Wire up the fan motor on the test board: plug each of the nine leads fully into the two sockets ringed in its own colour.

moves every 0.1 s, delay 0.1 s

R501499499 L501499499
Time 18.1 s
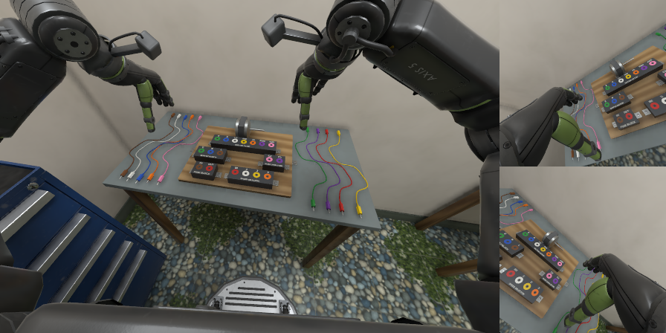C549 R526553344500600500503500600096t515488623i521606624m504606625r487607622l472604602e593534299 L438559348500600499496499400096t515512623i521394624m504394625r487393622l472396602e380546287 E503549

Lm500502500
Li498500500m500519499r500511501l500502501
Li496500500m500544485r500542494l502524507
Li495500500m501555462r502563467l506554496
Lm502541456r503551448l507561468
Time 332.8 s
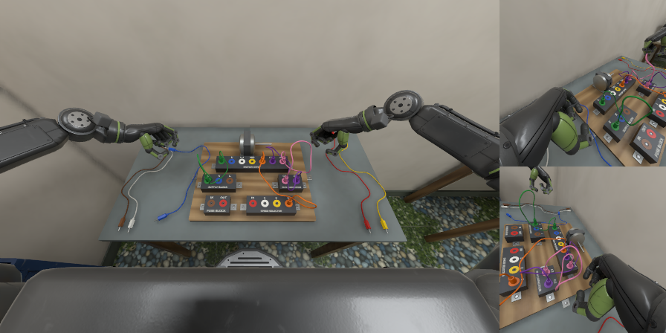C556 R556604342482596477427502568013t518527607i518567608m507543574r490540566l479539560e622562271 L433606337553581475458500409012t517472607i517434608m506456574r490460566l478461560e366548261 E500556

R531479541514490487500e490490521
R535489546515490487500
R537496550516490488500
R537503549516490488500
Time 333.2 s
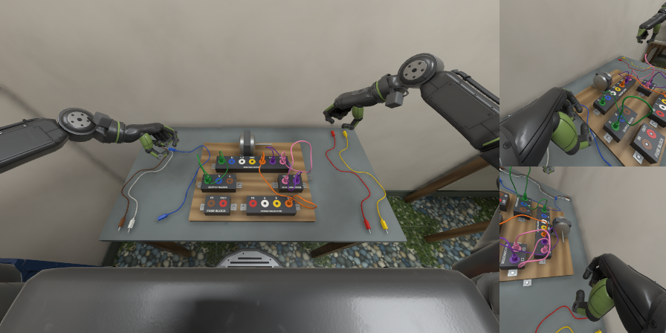C556 R571597362503600498418503557013t518527607i518567608m507543574r490540566l479539560e617558280 L433606337553581475458500409012t517472607i517434608m506456574r490460566l478461560e366548261 E500556

R535510546516490489500
R530521539517490489500
R526533533518489489500
R520546526519489491500
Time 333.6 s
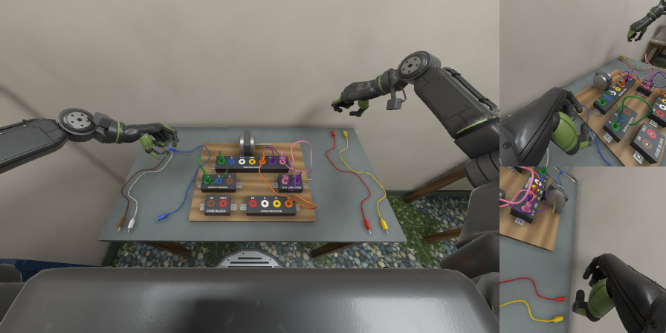C556 R586604382518596524410505544013t518527607i518567608m507543574r490540566l479539560e611560288 L433606337553581475458500409012t517472607i517434608m506456574r490460566l478461560e366548261 E500556

R516554521518490492500e492526500
R513557516517491492500e491526500
R510552512515492494500e487528501 L500499499
R507543508511494496500
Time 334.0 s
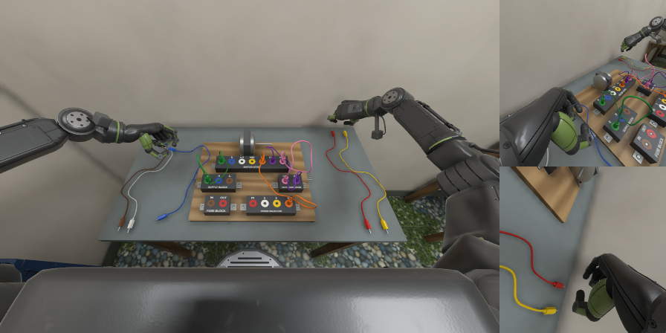C556 R592626392523584549405507532013t518527607i518567608m507543574r490540566l479539560e607570289 L433606337553581475458500409012t517472607i517434608m506456574r490460566l478461560e366548261 E500556

R504532505507497497500
R502519502504498498500
R501509499
hold
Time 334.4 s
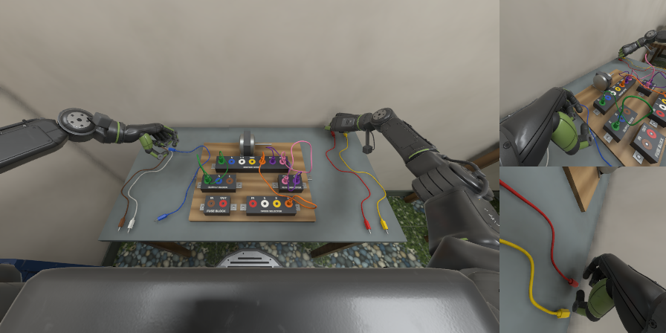C556 R594638395523579558404507527013t518527607i518567608m507543574r490540566l479539560e601579291 L433606337553581475458500409012t517472607i517434608m506456574r490460566l478461560e366548261 E500556

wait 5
R500498499
hold
hold
hold
R500500499
R500502499
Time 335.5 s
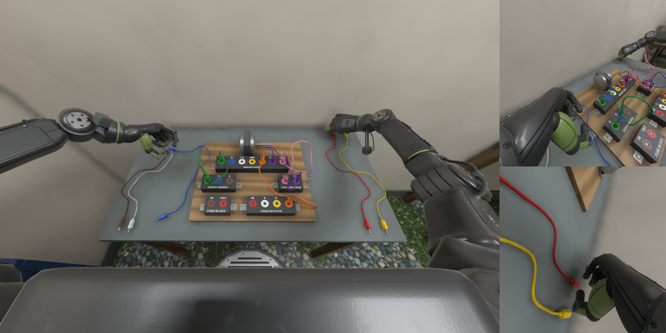C556 R594639395523578558404507528013t518527607i518567608m507543574r490540566l479539560e601579291 L433606337553581475458500409012t517472607i517434608m506456574r490460566l478461560e366548261 E500556

R499504498
R500505498500499500500
R500505498
R500505499
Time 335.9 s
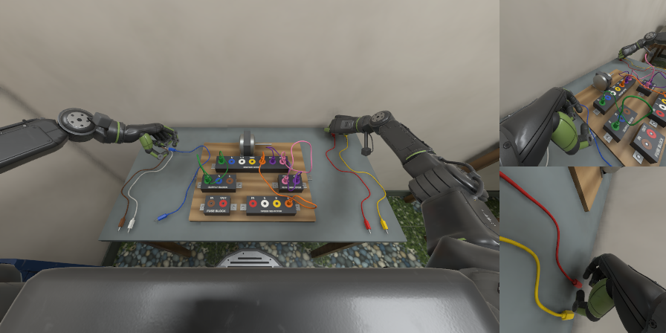C556 R594641395522578558404507527013t518527607i518567608m507543574r490540566l479539560e600580291 L433606337553581475458500409012t517472607i517434608m506456574r490460566l478461560e366548261 E500556

R500505499
R500504499
R500504499
R500504499
